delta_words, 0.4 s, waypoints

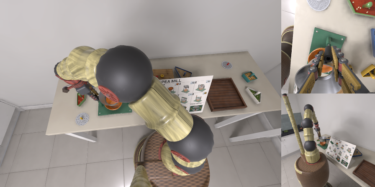R -288 697 338, 13 99 3, -43 2 90, 20. Camera 871, 0 89 46, 100 0 0

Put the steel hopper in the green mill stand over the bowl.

R left 1 down 29 tipaway 0 close 20
